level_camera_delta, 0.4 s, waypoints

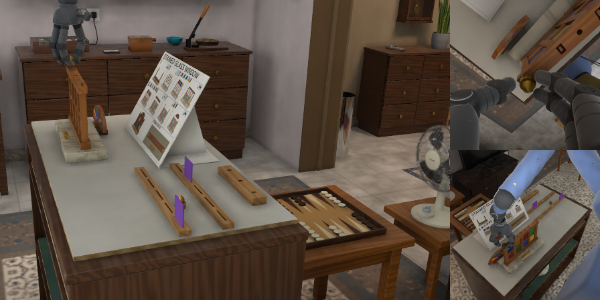R -496 347 1813, 0 100 -1, -46 -1 -89, 26, tips 0 -25 177, 15 23 178, -15 24 179. Base. Camera 610, 1 34 94, 100 -4 0

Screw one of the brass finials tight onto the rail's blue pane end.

R498500500501408500501t500499500i500500500m500500500 B500501500
